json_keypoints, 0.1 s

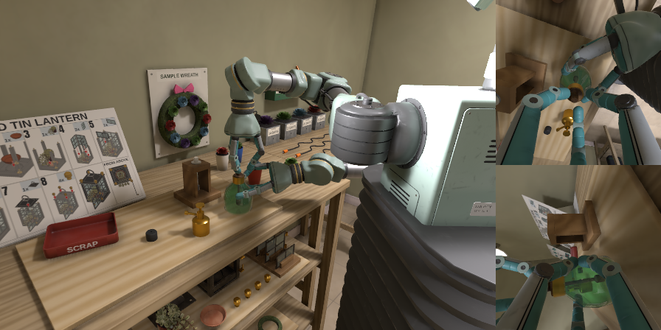R 321 438 76, -1 98 -21, -50 -19 -85, 49, tips 0 -8 147, 9 3 147, -69 39 148. L 286 436 147, -1 0 -100, 6 -100 0, 28, tips 0 22 147, 20 -11 147, -18 -11 147. Base. Camera -471 429 450, 93 -1 -37, 0 -100 2
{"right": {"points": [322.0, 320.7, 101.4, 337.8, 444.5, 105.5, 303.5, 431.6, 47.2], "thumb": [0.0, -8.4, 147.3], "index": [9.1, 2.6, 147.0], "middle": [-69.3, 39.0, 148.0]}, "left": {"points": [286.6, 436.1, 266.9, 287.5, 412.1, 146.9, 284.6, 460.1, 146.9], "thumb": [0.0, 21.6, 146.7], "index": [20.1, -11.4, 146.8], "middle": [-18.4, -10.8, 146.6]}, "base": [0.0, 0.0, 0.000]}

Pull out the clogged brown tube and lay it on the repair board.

{"right": {"points": [321.9, 320.8, 101.2, 334.0, 443.2, 98.8, 307.2, 433.1, 53.2], "thumb": [0.0, -7.7, 147.0], "index": [-4.3, 8.2, 142.2], "middle": [-52.0, 30.3, 152.9]}, "left": {"points": [285.7, 436.1, 254.7, 286.5, 414.6, 134.7, 283.9, 457.6, 134.7], "thumb": [0.0, 19.6, 145.7], "index": [18.1, -10.4, 145.8], "middle": [-16.4, -9.8, 145.6]}, "base": [0.1, 0.0, 0.000]}
